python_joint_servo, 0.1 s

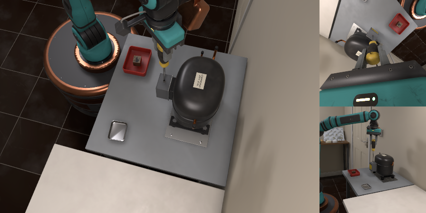R joints 13 2 77 1 100 -85, 645 -132 312, 1 1 -100, -95 31 0, 31. Camera 876 -419 864, -24 27 -93, 79 61 -3
arm.servo_j([0.227, 0.033, 1.352, 0.013, 1.749, -1.480])
arm.gripper.move(0.031)

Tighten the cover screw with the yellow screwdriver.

arm.servo_j([0.225, 0.026, 1.366, 0.008, 1.736, -0.824])
arm.gripper.move(0.021)
